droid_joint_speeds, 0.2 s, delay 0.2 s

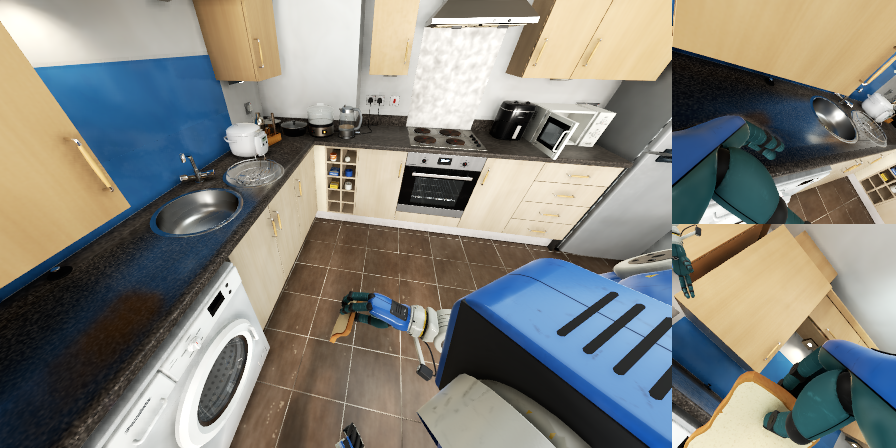R joints -12 88 -48 131 -120 -45 165, 360 -202 164, 62 57 -54, 40 36 84, 8, tips 15 35 125, 21 57 125, 4 57 126. L joints -32 43 43 138 83 -60 76, 391 349 299, 44 -82 -36, -76 -56 34, 96, tips 15 12 123, 21 -106 124, 4 -106 125. Torso joints 768. Base. Head -29 39. Camera 128 -45 660, 68 -37 -63, -48 -88 0

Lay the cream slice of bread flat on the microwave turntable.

[0.01, -0.02, 0.01, 0.03, 0.03, 0.05, -0.05, 0.93, 0.000, 0.000, 0.000, 0.000, 0.000, 0.000, 0.000, 0.000, 0.000, 0.00, 0.00, 0.00, -0.05, 0.03, 0.00, -0.05, 0.00, 0.000, 0.000, 0.000, 0.000, 0.000, 0.000, 0.000, 0.000, 0.000, 0.000, 0.010, -0.143, -0.36, 0.00, 0.00]
